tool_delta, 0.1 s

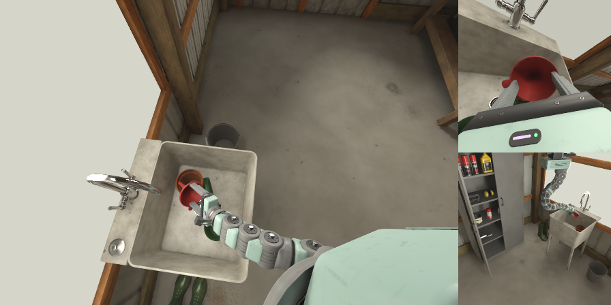R -152 817 123, -64 55 54, 8 -65 76, 83. Base. Camera 1733, 0 93 36, 100 0 0

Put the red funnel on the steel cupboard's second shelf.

R505503462488508498527 B500500500
